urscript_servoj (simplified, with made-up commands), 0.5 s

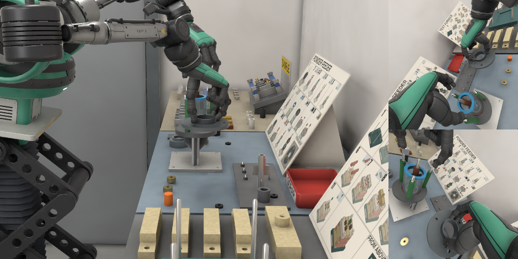R joints 117 68 -107 123 80 -53 28, 481 -166 180, -2 1 -100, 85 53 -1, 42, tips 15 16 124, 24 73 125, 6 73 125, -10 43 56, -22 42 51. L joints 129 42 -108 120 85 -54 46, 459 20 245, 1 1 -100, -80 60 0, 62, tips 15 -8 124, 23 -85 126, 6 -85 125, -10 -40 66, -22 -39 59. Torso joints 223. Base. Camera 455 -1383 475, 0 97 -26, 100 0 1
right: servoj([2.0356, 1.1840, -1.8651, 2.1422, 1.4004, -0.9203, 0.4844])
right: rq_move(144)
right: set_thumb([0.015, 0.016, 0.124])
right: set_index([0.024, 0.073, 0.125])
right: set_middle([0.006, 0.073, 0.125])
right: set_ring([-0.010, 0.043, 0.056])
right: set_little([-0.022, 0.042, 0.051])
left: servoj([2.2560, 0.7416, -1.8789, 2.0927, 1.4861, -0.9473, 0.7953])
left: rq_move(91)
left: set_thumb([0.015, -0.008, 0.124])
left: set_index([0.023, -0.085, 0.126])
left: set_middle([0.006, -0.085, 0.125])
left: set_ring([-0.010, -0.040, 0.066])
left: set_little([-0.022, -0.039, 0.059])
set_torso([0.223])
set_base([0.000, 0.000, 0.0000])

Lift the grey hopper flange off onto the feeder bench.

right: servoj([1.8310, 1.1938, -2.0011, 2.0911, 1.0948, -0.6945, 0.5884])
right: rq_move(184)
right: set_thumb([0.017, 0.045, 0.117])
right: set_index([0.022, 0.057, 0.121])
right: set_middle([0.006, 0.059, 0.121])
right: set_little([-0.021, 0.041, 0.052])
left: servoj([2.2282, 0.7443, -1.8998, 2.1104, 1.4285, -0.9214, 0.8269])
left: rq_move(90)
left: set_index([0.023, -0.086, 0.125])
left: set_middle([0.006, -0.086, 0.125])
set_torso([0.225])
